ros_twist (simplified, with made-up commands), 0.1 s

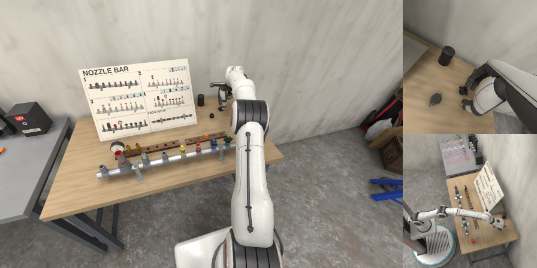R 863 -255 60, -2 -1 -100, 97 -23 -1, 40, tips 21 36 177, 33 97 178, 9 98 178, -14 57 94, -30 55 85. Base. Camera 22 133 681, 69 -20 -70, -28 -96 0

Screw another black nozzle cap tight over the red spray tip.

twist: {linear: {x: 0.050, y: -0.024, z: -0.033}, angular: {x: 0.03, y: 0.03, z: 0.09}}
gripper: {position: 0.041}
thumb: {thumb_x: 0.000, thumb_y: 0.000, thumb_z: 0.000}
index: {index_x: 0.000, index_y: 0.000, index_z: 0.000}
middle: {middle_x: 0.000, middle_y: 0.000, middle_z: 0.000}
ring: {ring_x: 0.000, ring_y: 0.000, ring_z: 0.000}
little: {little_x: 0.000, little_y: 0.000, little_z: 0.000}
cmd_vel: {linear: {x: 0.000, y: 0.000}, angular: {z: 0.00}}
